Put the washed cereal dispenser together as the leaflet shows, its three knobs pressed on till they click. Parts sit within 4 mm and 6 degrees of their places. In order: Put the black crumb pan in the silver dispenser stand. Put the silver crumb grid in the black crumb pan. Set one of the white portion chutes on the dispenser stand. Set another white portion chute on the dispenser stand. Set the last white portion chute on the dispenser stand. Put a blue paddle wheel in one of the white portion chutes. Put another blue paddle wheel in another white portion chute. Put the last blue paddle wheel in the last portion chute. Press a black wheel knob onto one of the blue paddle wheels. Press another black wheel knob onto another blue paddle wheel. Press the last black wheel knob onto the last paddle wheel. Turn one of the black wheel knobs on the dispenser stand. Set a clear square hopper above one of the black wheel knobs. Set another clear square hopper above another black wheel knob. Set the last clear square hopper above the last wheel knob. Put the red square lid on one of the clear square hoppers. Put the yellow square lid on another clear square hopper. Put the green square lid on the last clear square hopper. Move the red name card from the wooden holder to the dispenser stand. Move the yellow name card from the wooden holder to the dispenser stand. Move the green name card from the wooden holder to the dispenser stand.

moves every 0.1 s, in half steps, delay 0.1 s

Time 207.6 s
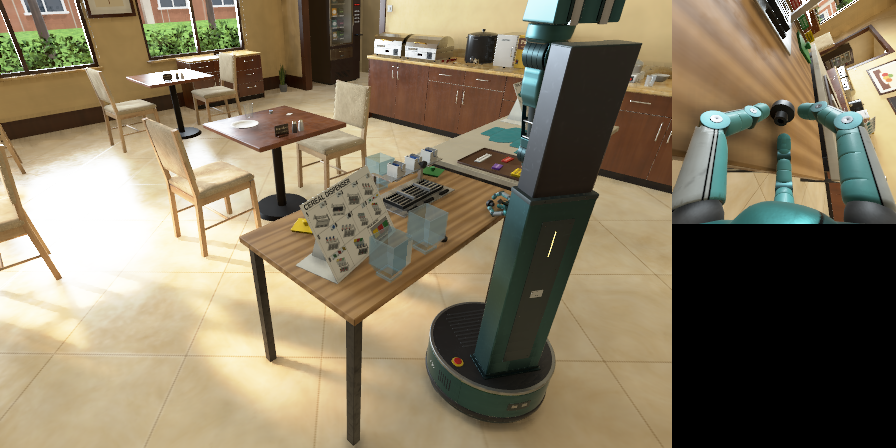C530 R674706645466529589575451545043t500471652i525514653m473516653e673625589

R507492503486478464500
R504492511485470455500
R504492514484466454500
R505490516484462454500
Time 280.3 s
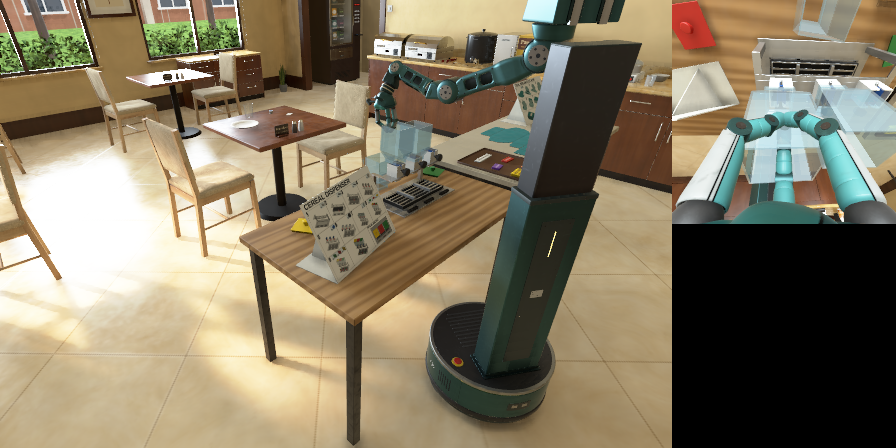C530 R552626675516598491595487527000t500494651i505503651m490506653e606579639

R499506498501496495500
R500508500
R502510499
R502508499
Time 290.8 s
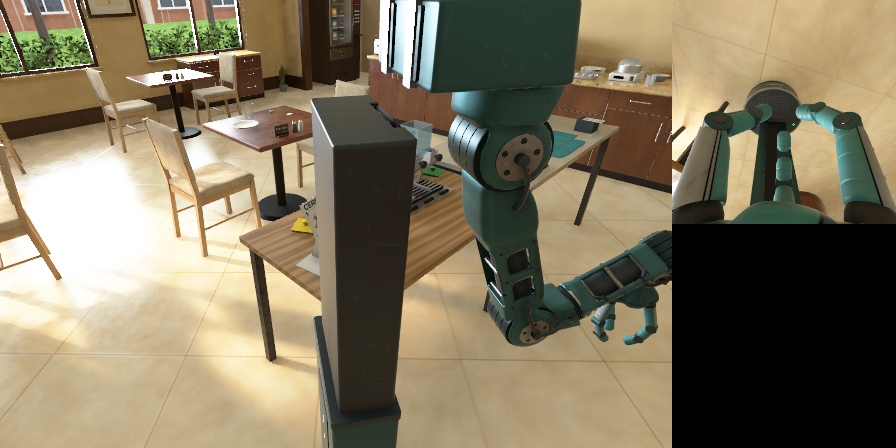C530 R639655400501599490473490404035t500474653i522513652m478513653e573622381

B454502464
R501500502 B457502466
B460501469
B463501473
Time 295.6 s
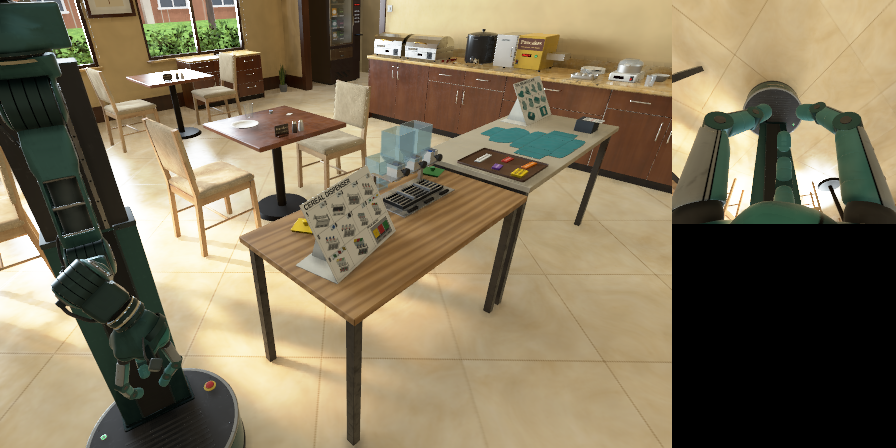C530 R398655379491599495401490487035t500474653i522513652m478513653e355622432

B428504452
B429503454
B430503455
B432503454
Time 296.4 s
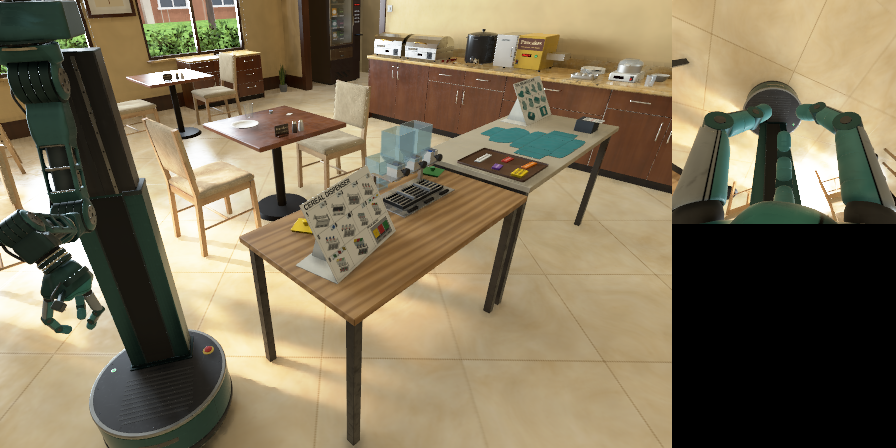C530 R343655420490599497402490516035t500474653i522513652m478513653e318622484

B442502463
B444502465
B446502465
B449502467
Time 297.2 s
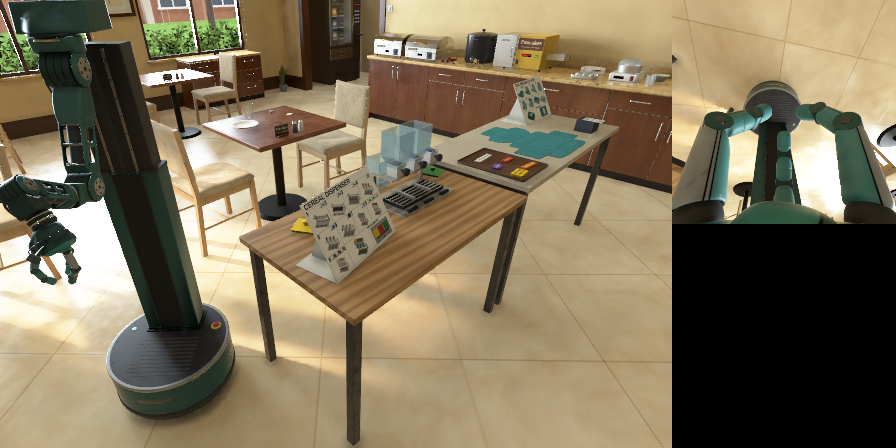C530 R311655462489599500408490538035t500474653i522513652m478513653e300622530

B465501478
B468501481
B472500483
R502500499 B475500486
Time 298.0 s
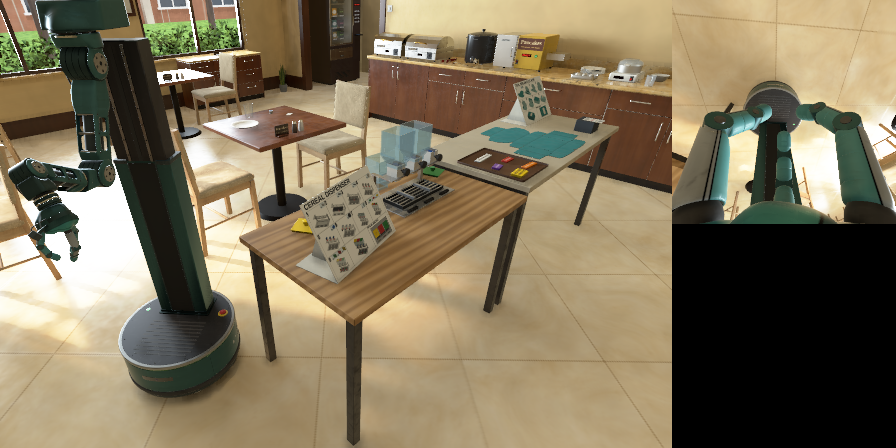C530 R299655487489599501413490549035t500474653i522513652m478513653e296622555

B494500495
hold
B496500501
B489500508
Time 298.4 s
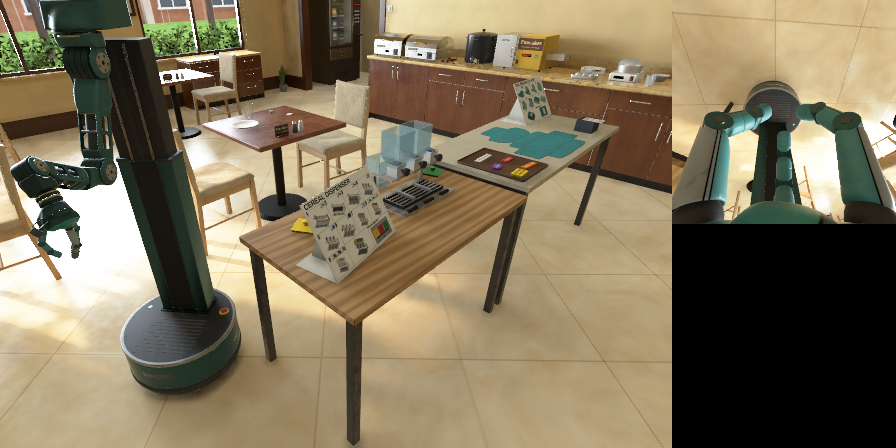C530 R298655490489599501414490550035t500474653i522513652m478513653e296622558

B480500518
B473499529
R503496510 B465499538
B459498543
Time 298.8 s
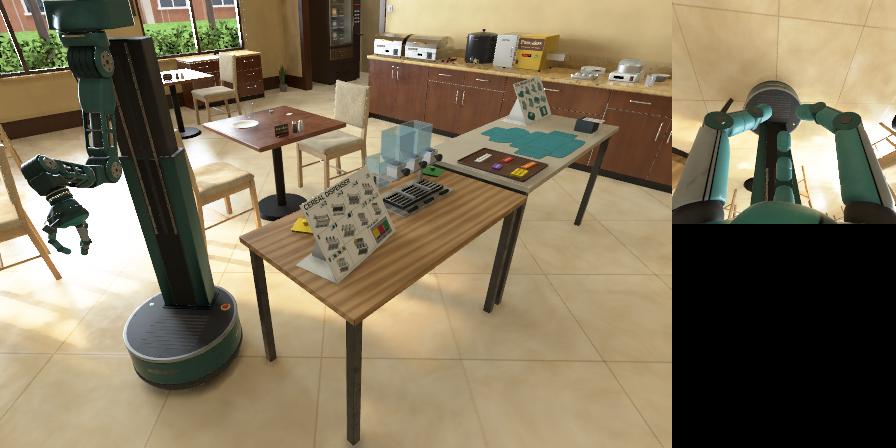C530 R304655497489599501412490546035t500474653i522513652m478513653e298622566

B452498549
R500500500 B447497553
B442496558
B438496562
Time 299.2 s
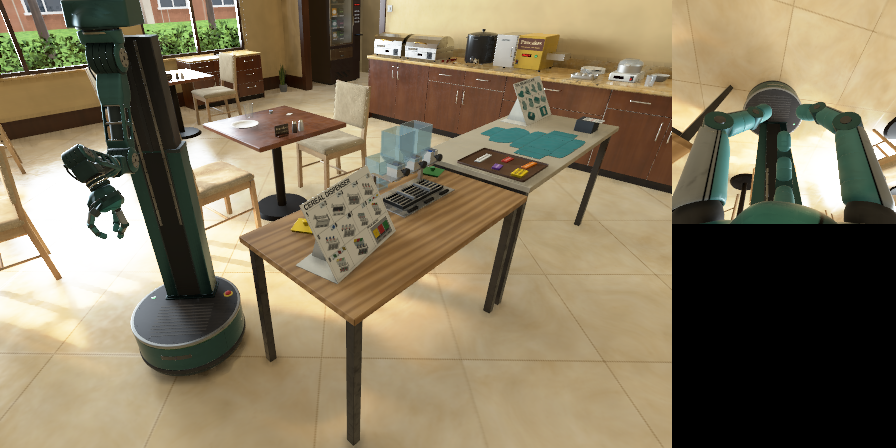C530 R320655519489599500406490533035t500474653i522513652m478513653e305622587

B434496564
R499498503 B432495566
B431495568
B430495567
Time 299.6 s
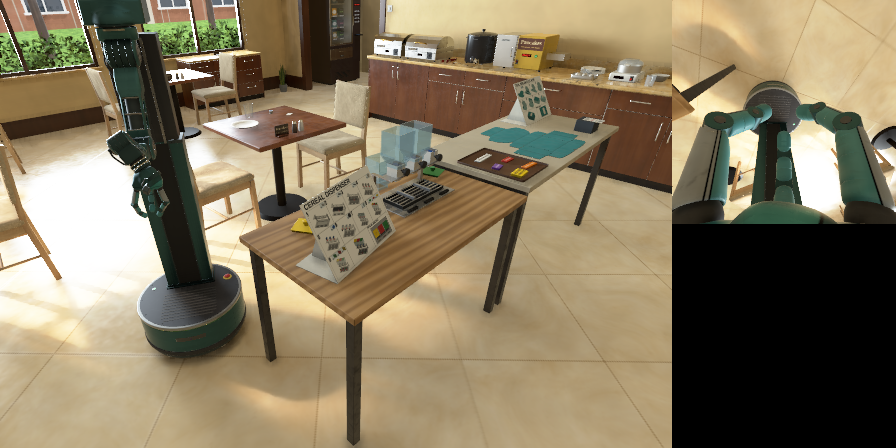C530 R338655554489599497401490514035t500474653i522513652m478513653e309622616

B430495566
B432495565
B434495562
B437496559
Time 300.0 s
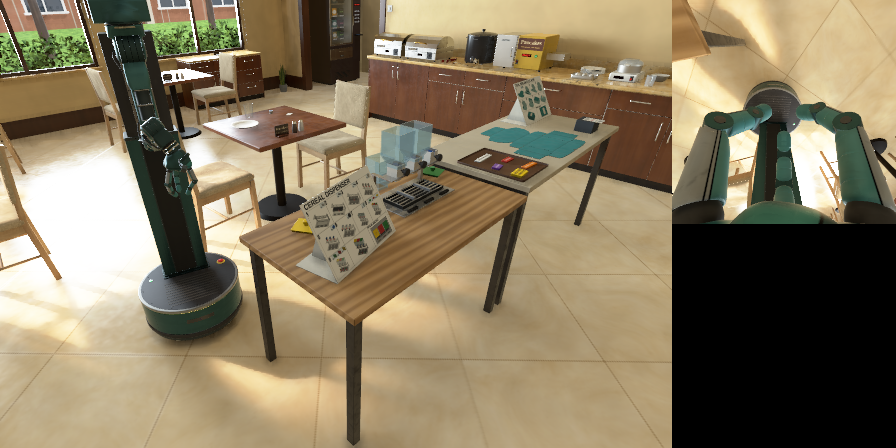C530 R348655594490599495401490493035t500474653i522513652m478513653e307622649

B441496554
B446497551
B452497545
B458497539
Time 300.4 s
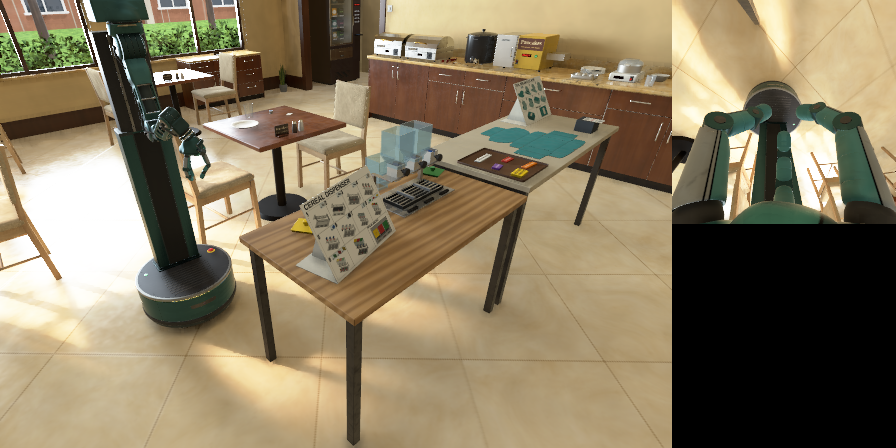C530 R349655629491599493404490475035t500474653i522513652m478513653e299622676

B465498532
R500502496 B472498524
B480499518
R501502495 B487499510
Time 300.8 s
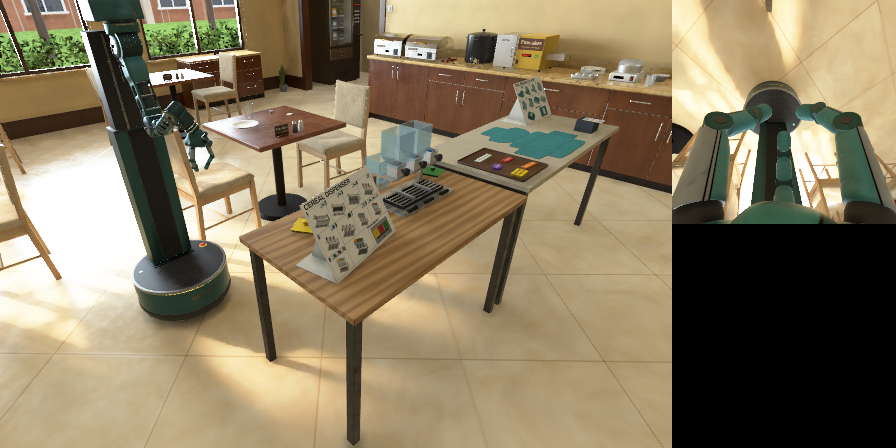C530 R347655650492599492407490465035t500474653i522513652m478513653e293622691

R501502495500500500500
hold
hold
hold
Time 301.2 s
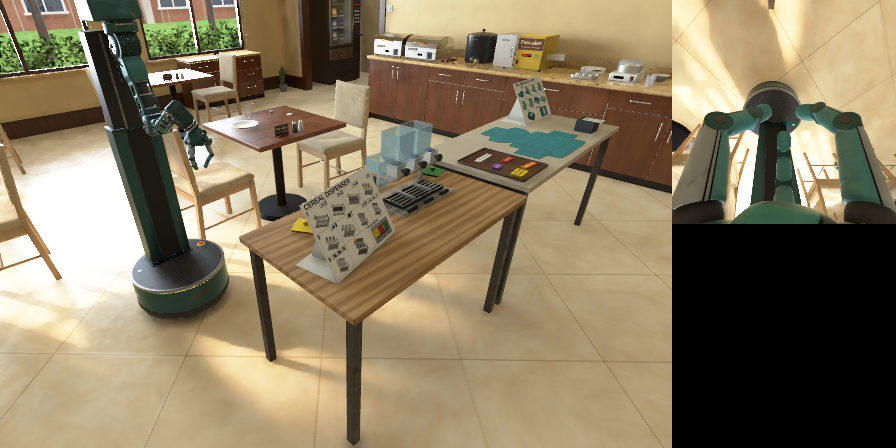C530 R345655653493599492407490464035t500474653i522513652m478513653e290622694

R501498502
R499498503
hold
hold
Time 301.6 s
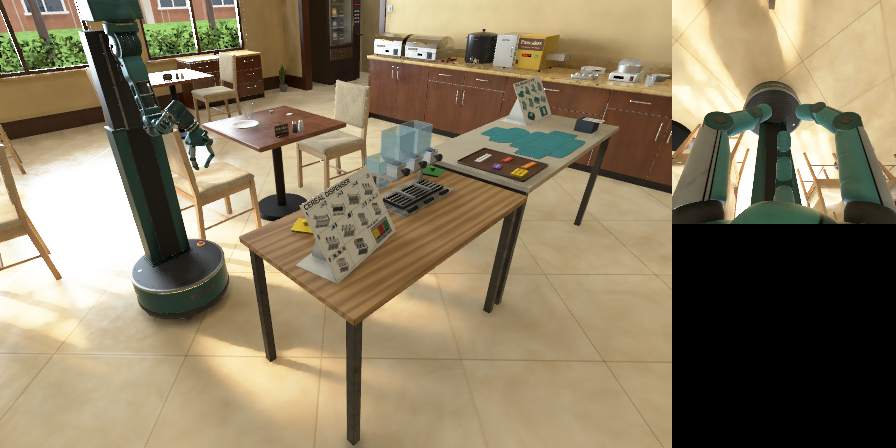C530 R346655653493599492408490463035t500474653i522513652m478513653e291622694

hold
B502500504
B507500515
B514500531
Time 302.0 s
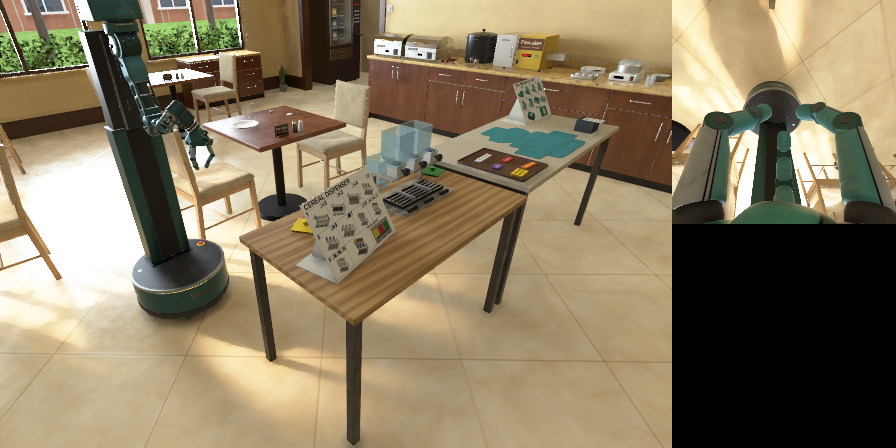C530 R346655653493599492408490463035t500474653i522513652m478513653e291622694

R504502500 B522501548
B528502563
B531502572
B533503576
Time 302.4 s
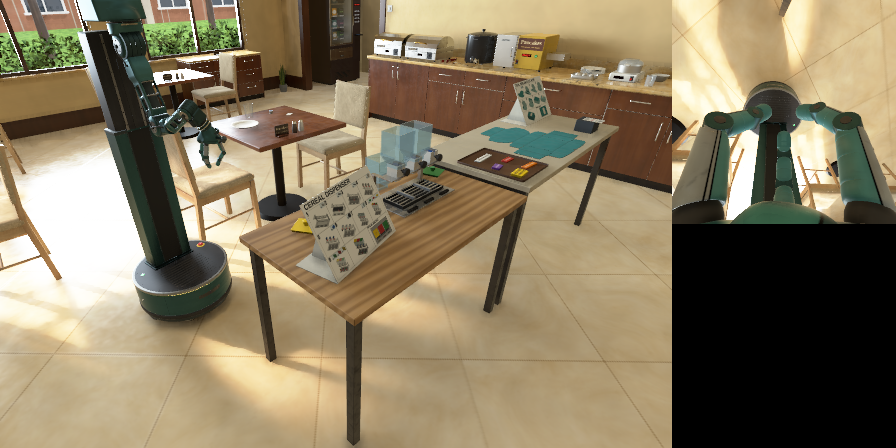C530 R361655658494599491413490452035t500474653i522513652m478513653e301622692

B533503576
R499498505 B531503570
R499498503 B527503561
B521502548
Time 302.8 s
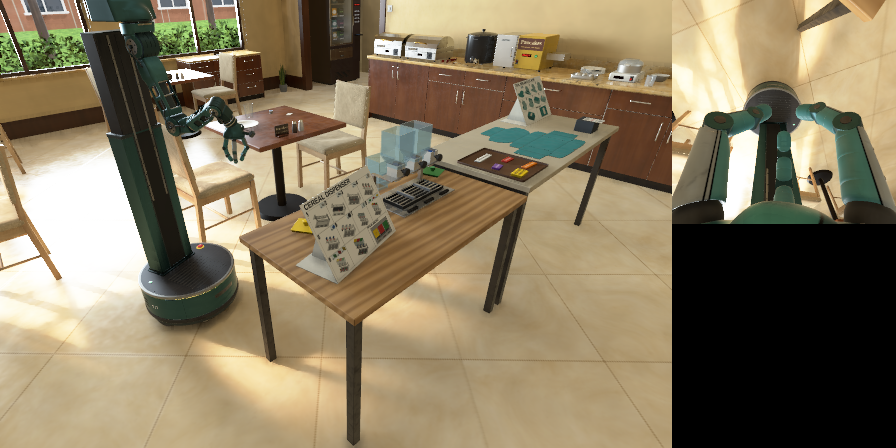C530 R384655673495599490424490435035t500474653i522513652m478513653e319622693

B514502532
R495498499 B507501515
R493498497 B505501504
R495498499 B509501503
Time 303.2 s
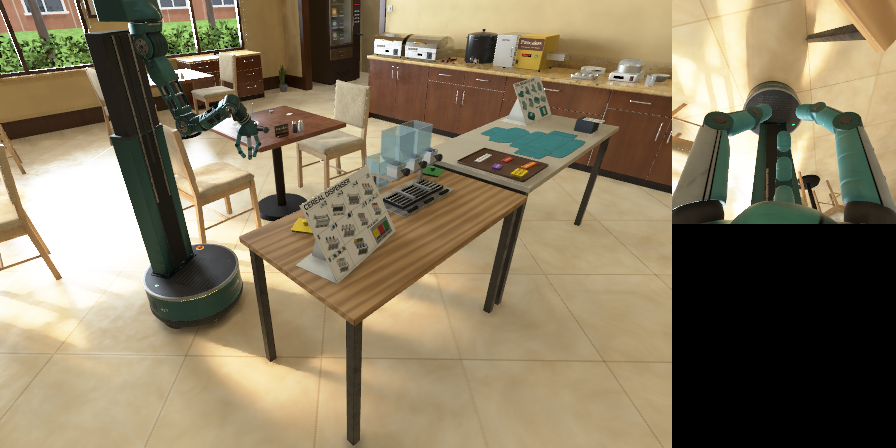C530 R395655682496599490432490427035t500474653i522513652m478513653e327622695

B516501509
B524502515
B532502520
B538502522
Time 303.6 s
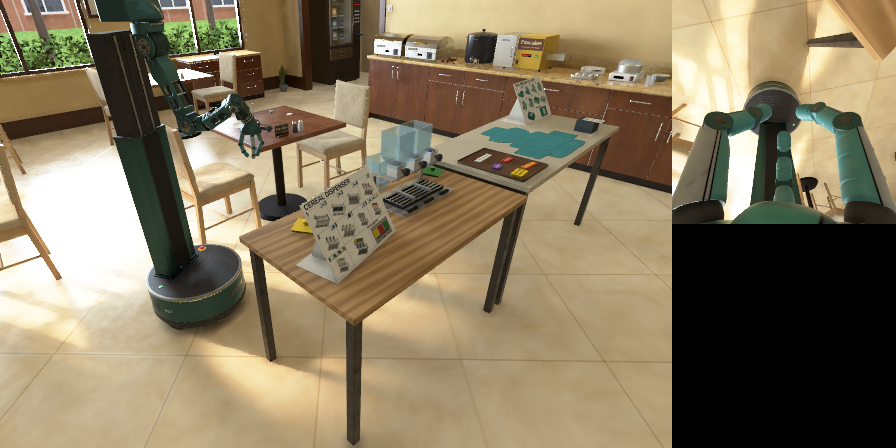C530 R400655683497599490434490425035t500474653i522513652m478513653e333622695

B544502525
B550502530
B555503534
B559503538
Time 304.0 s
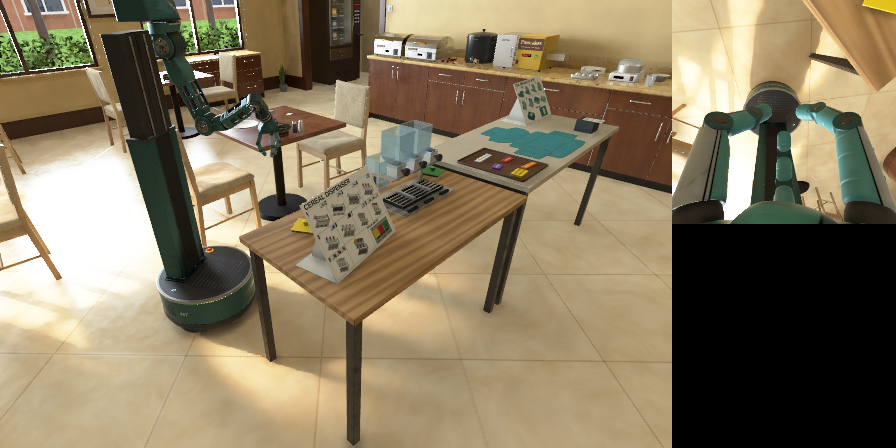C530 R421655688498599489441490420035t500474653i522513652m478513653e353622693

R504502502 B563503539
B566503541
B568503543
B569504544
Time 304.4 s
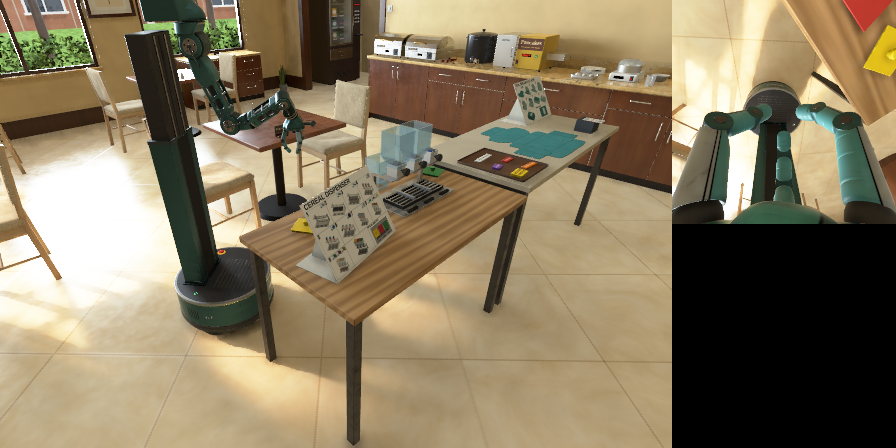C530 R450655698499599489451490413035t500474653i522513652m478513653e381622695

B570504545
R501500502 B570503543
B570503542
B567503543
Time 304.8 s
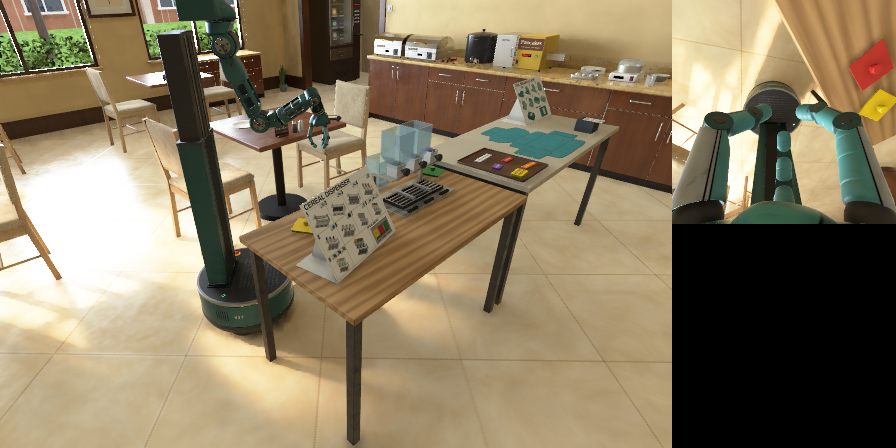C530 R480655714501599489464490407035t500474653i522513652m478513653e412622701

B564503541
B561503538
B557502534
B552502530
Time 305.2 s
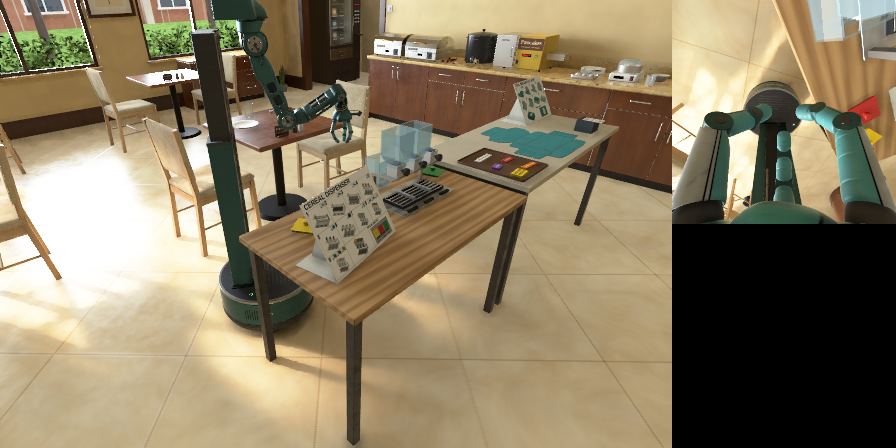C530 R506655733502599489477490403035t500474653i522513652m478513653e440622711

B547502528
B541501524
B534501519
B528501515
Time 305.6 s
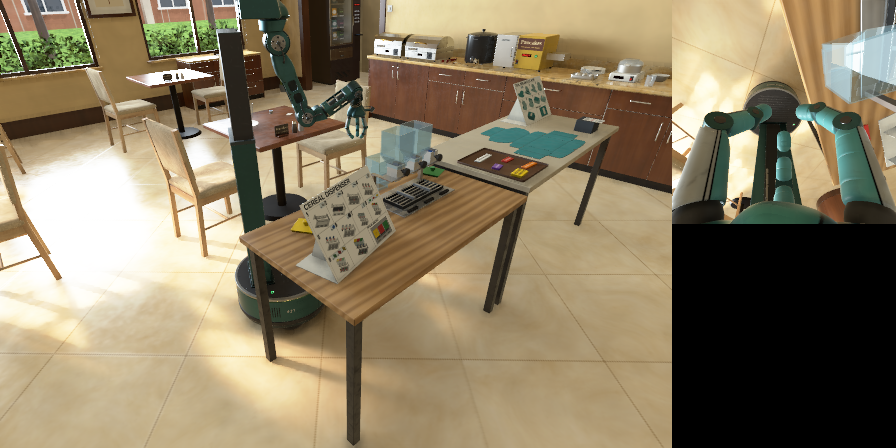C530 R523655748503599490487490401035t500474653i522513652m478513653e460622720

R496498498 B521500510
B513500504
B506500503
hold
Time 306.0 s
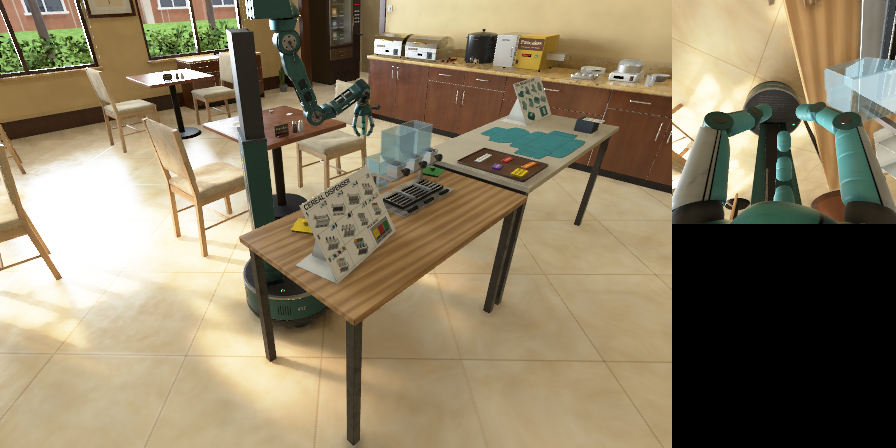C530 R531655755503599490490490401035t500474653i522513652m478513653e469622725

hold
hold
hold
hold
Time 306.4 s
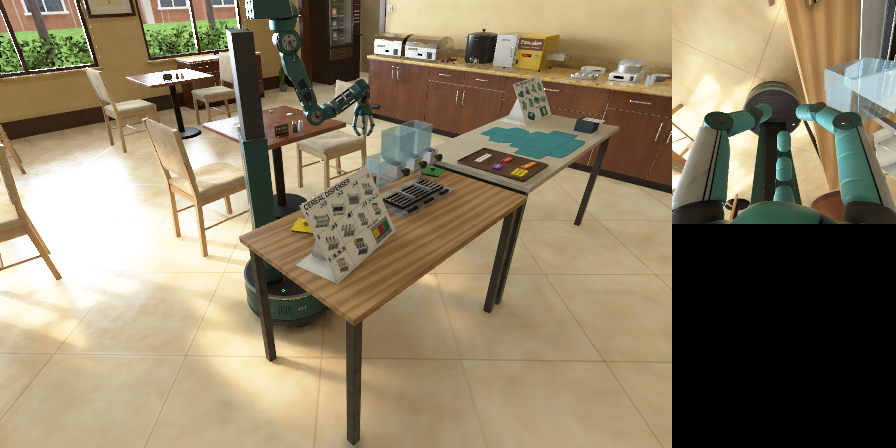C530 R531655755504599490490490401035t500474653i522513652m478513653e469622725

hold
hold
hold
R503500489500504500500
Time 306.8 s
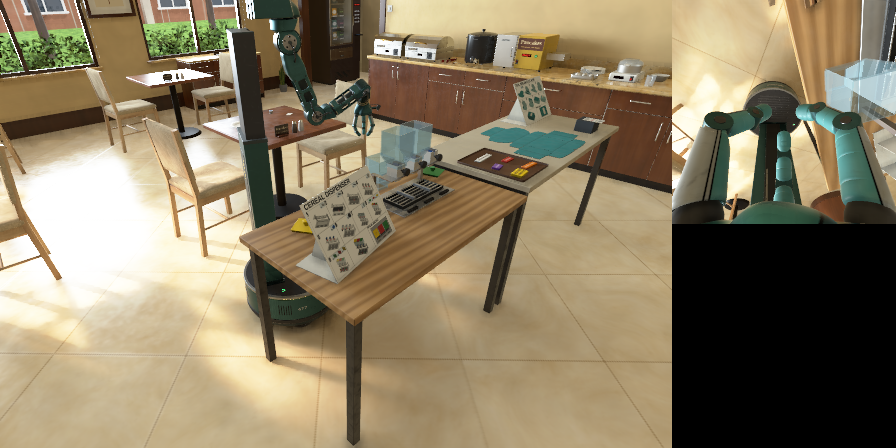C530 R531655756504599490491490401035t500474653i522513652m478513653e469622725

R508502474501508497500
R516504449500514496500
R523508426499518494500
R529510405500522493500
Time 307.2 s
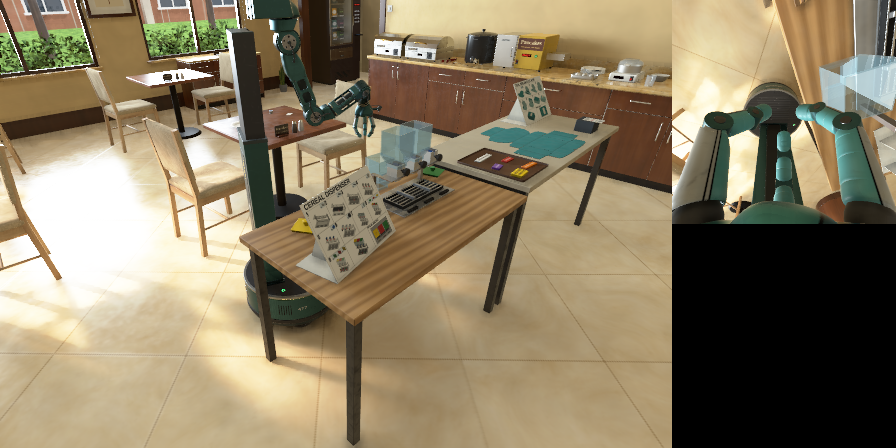C530 R532656750505599490485490402035t500474653i522513652m478513653e468622723

R529510396499526491500
R525512410499524491500
R520514432499518494500
R510526459498510497500
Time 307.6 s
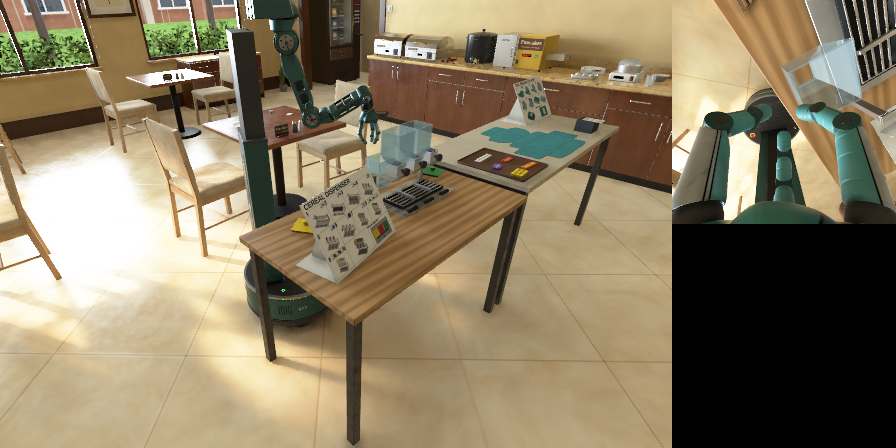C530 R538658729509599489467492406035t500474653i522513652m478513653e466623717

R503540482499506498500
R501540495
R500530500
R500516500
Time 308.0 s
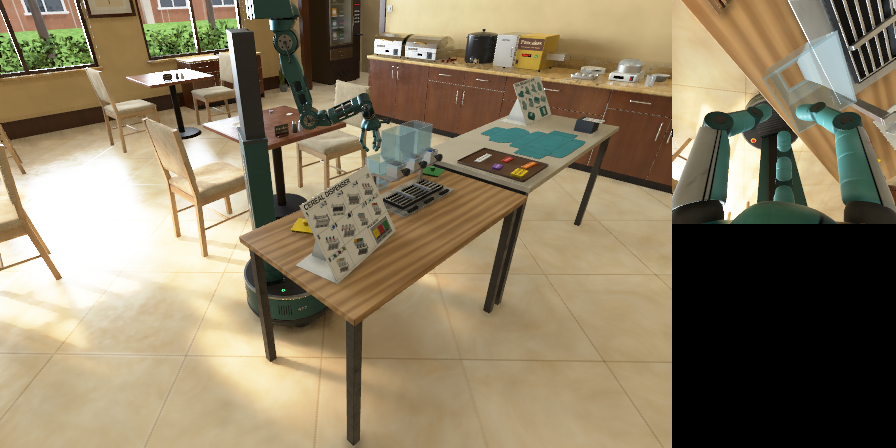C530 R540665723509599488461493408035t500474653i522513652m478513653e464624716

R500506500
R500502500
hold
hold
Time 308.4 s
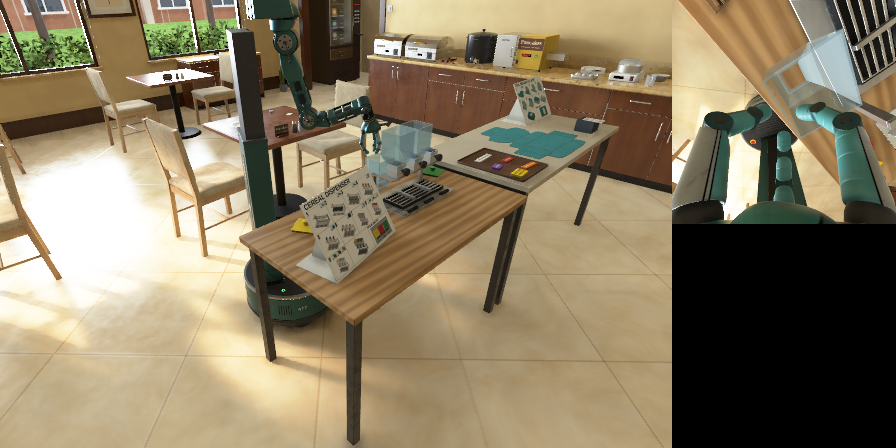C530 R540668723509599488461492408035t500474653i522513652m478513653e463624716

hold
R501510502t500506499i496498500m505497499
R501522502
R498532501497500499500t500506500i496498500m505497500
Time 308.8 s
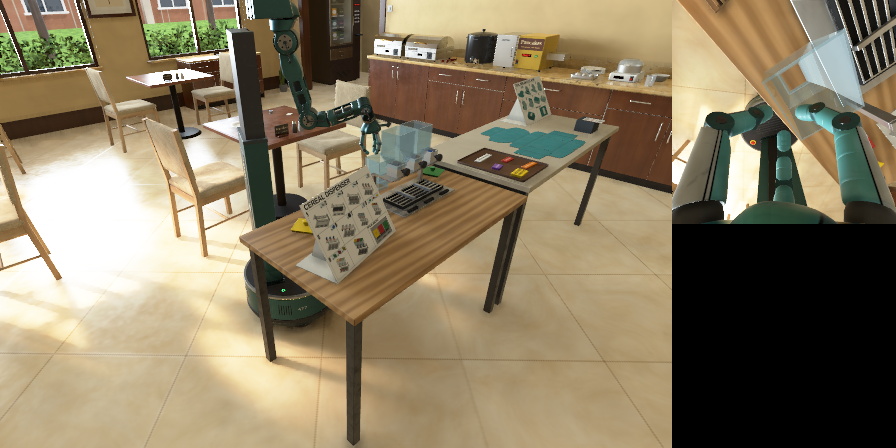C530 R540669723509599488461492408030t500477652i521512652m480511652e463624716

R500538500t500504500i496498500m504498500
R500538500t500504500i496498500m504498500
R500534500t500505500i496498500m504497500
R500524500t500504500i496498500m504498500
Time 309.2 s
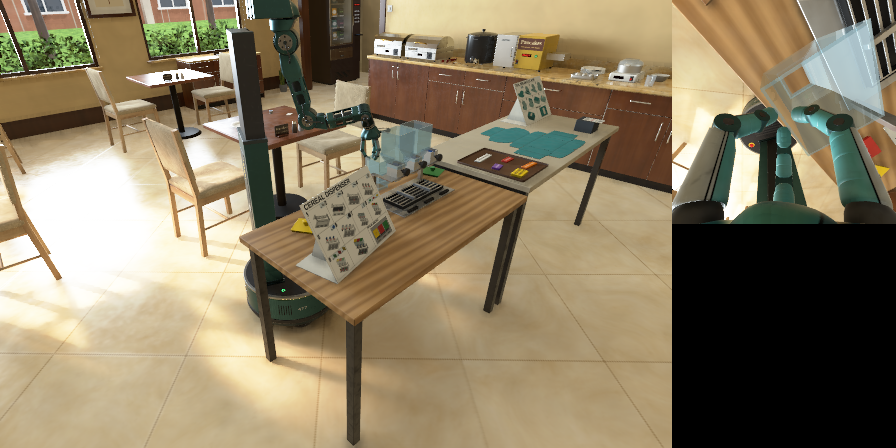C530 R540677723509599487461491408018t500483652i516509652m485509652e462624716

R500514500t500504500i496498500m504498500
R500506500t500505500i496497500m505497500
Ri496497500
Rt500505500i495497500m505497500
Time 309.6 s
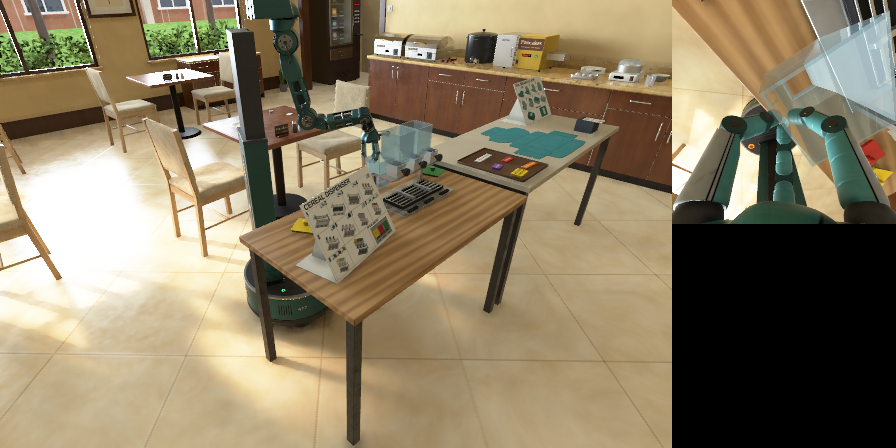C530 R540680723510599487461491408007t500489652i512507653m490506653e461624716

Rt500505500i499500500m505497500
Rt500506499m505497499
Rt500509495i487492492m512493492
Rt500516489i476486483m522487483
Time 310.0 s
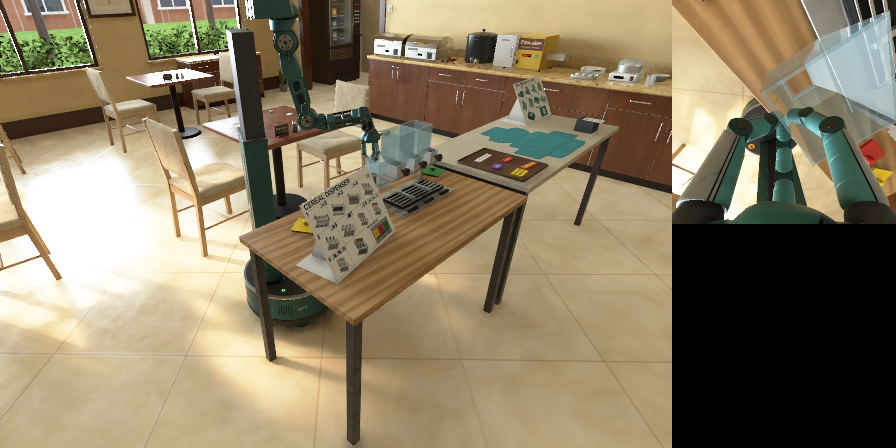C530 R540680723510599487461492408003t500492653i512507653m493504654e461624716

Rt500519486i472484479m525486478
Rm524486480
Rt500519488i473484480m525486480
hold
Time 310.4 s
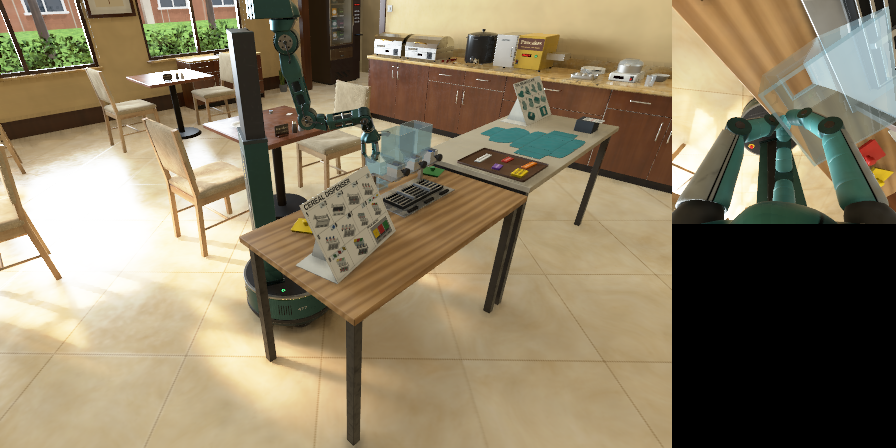C530 R540680723510599487461492408000t500494651i510506652m494503652e461624716

Rt500515491i477487484m521488484
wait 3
R500484500
R501464502
R511442507500498500500
R525422518
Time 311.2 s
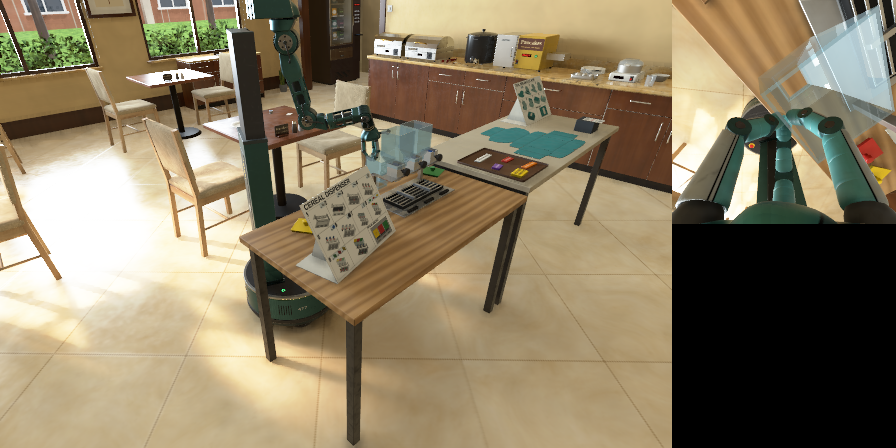C530 R540677723510599487461492408000t500494651i510506653m494503652e462624716

R548412534500498500500t500517490i474485481m523486482
R569414549500496500500t500520488i471483478m526485479
R582418555500494500500t500522486i469482475m528484476
R589420554501494502500
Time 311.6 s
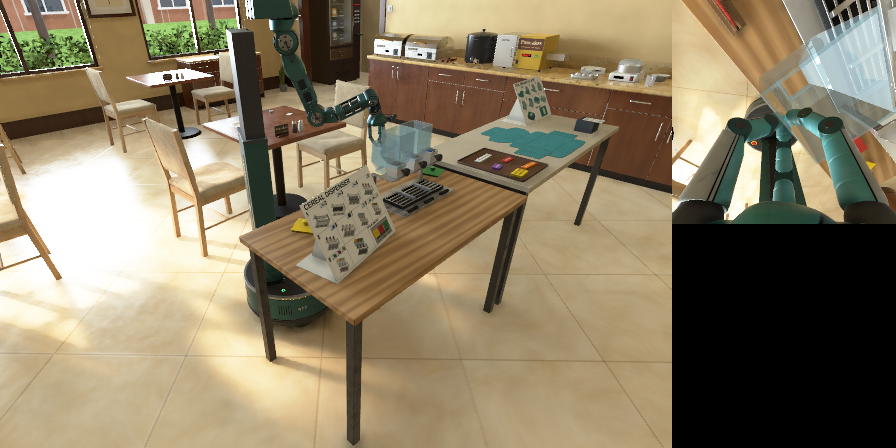C530 R550659730510599488464492407000t500494651i510506653m494503652e475620718

R591420543
R593418526502496499500
R592412501501494497500
R587410473
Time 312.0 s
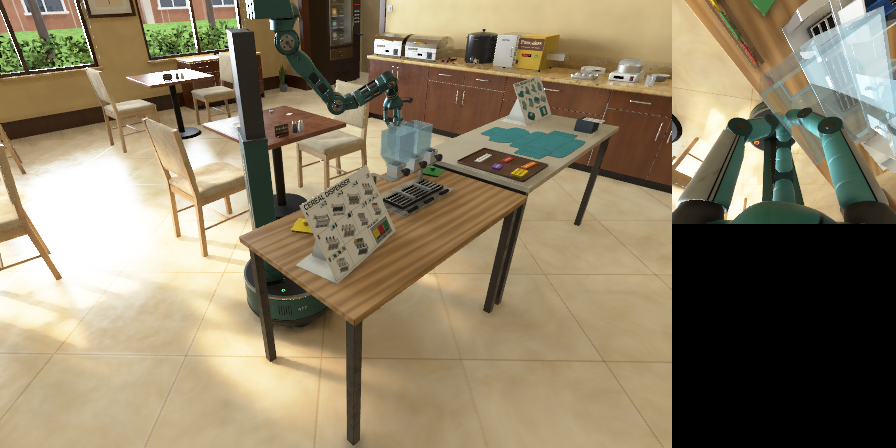C530 R570641739509599489467492406000t500494651i510506653m494503652e498606723

R581416449499498498500
R575424431499498498500
R566440428
R556462434499498498500
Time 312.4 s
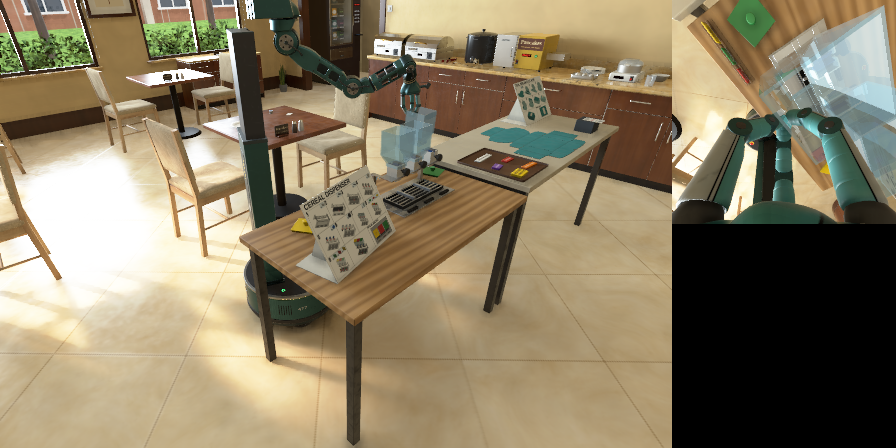C530 R589623730509599489469492405000t500494651i510506653m494503652e516587718

R539496453
R522520475
R508530490
R503526498
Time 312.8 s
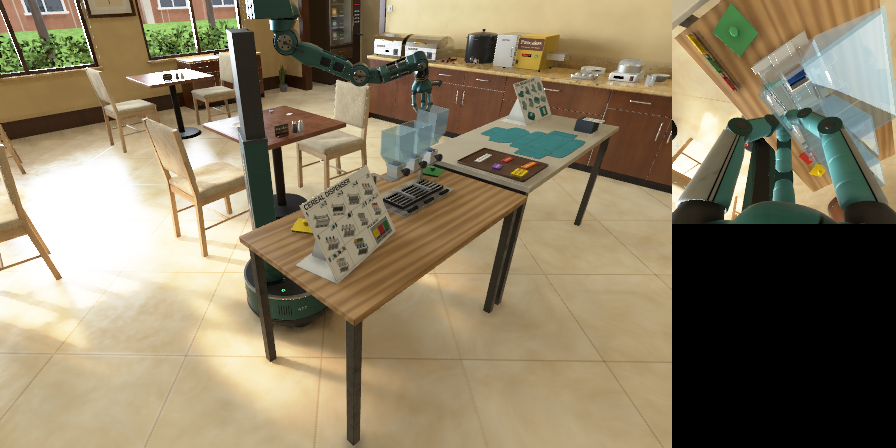C530 R598622718509599489470492405000t500494651i510506653m494503652e522575712

R500518500
R498508501
hold
R500498500499500498500
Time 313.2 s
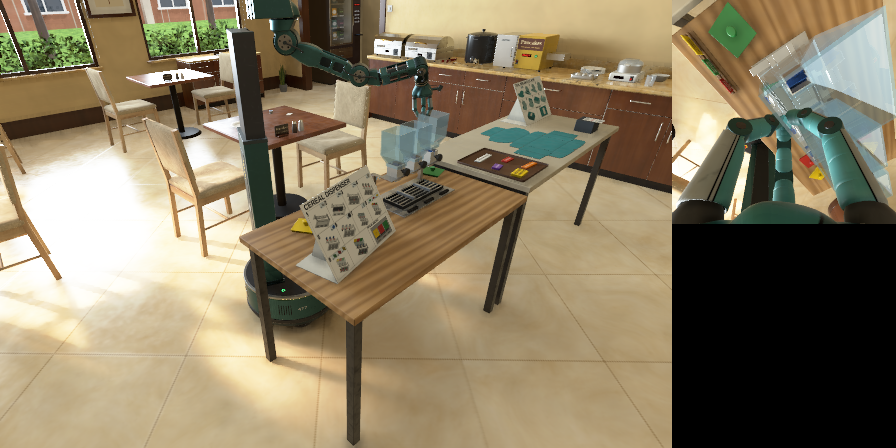C530 R598626718510599489470492405000t500494651i510506653m494503652e522576712

hold
R498498501499500498500
hold
hold
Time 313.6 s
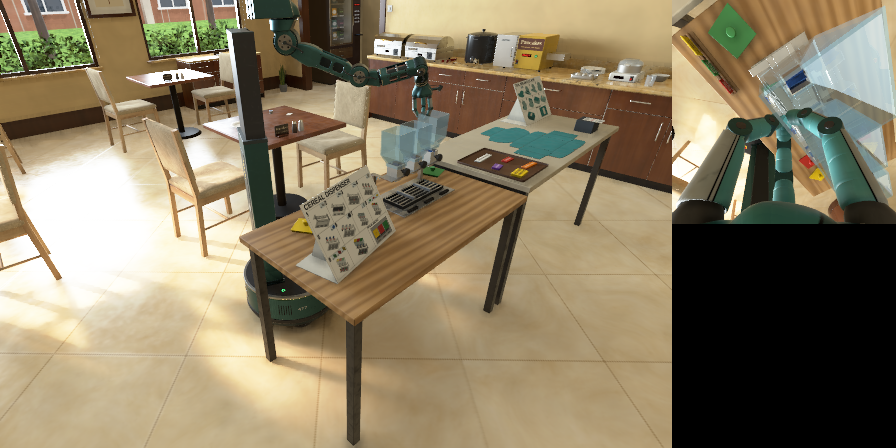C530 R598626718511599488470492405000t500494651i510506653m494503652e521576712

R500498500
R500500500497502499500
R500500500496506498500
R500504500495508496500
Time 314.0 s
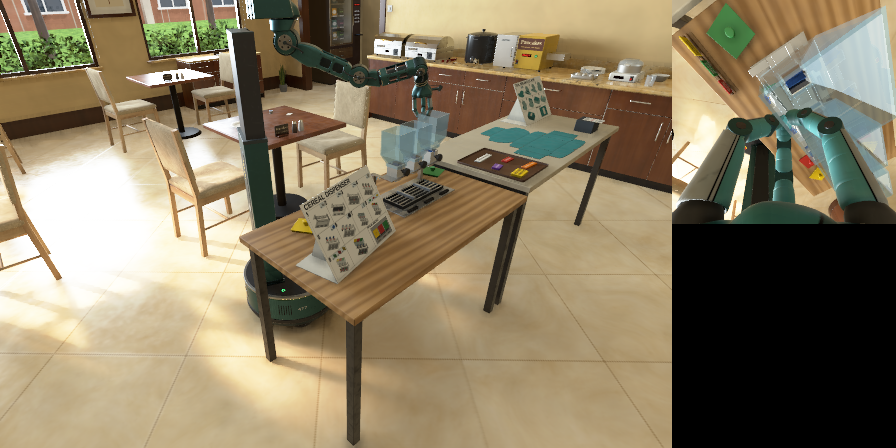C530 R598626718511599487469491405000t500494651i510506653m494503652e521576712

R500506500495506499500
R500506500497504499500
R500508500
R499510498
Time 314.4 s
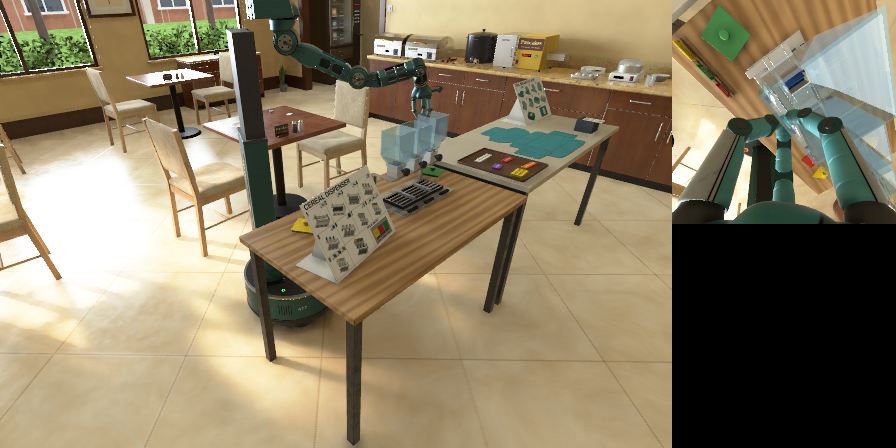C530 R598628718511598485465489407000t500494651i510506653m494503652e520578713

R499510498
R499510498
R498510501
R498508501
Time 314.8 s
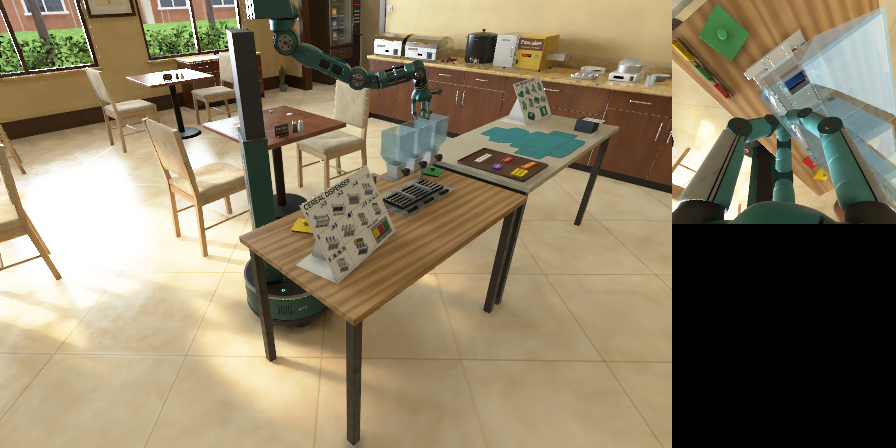C530 R598630718511598485465489407000t500494651i510506653m494503652e520579713

R500508500
R500508500
R500504500
R500504500
